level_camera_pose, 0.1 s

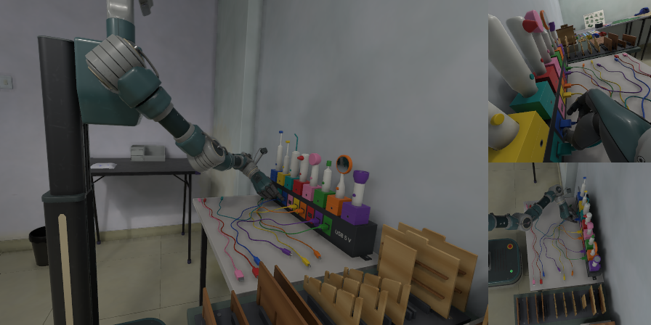R 170 297 945, 75 66 6, 6 3 -100, 13, tips 10 29 123, 15 71 126, 6 43 66, -10 41 59, -22 40 54. Base. Camera 355, 1 17 99, 100 -6 0
R543574486575566506506503400013t500500500i500500500m500500500r500500500l500500500 B500500500

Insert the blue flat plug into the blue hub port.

R539571484573568507509501400018t504496501i500499499m500500506r500499506l501499505
